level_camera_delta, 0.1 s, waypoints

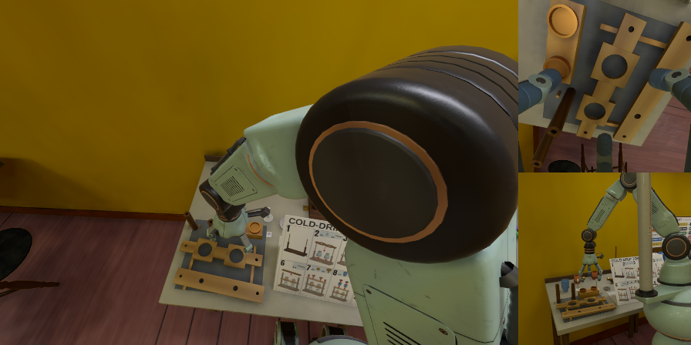R -72 615 242, 1 100 0, -34 0 -94, 91, tips 0 -53 146, 46 27 146, -46 26 147. Base. Head 6 52. Camera 1516, 0 79 62, 100 0 0

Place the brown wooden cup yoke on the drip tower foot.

R447576475500485501501t500500500i500500500m500500500 B500500500 E500498
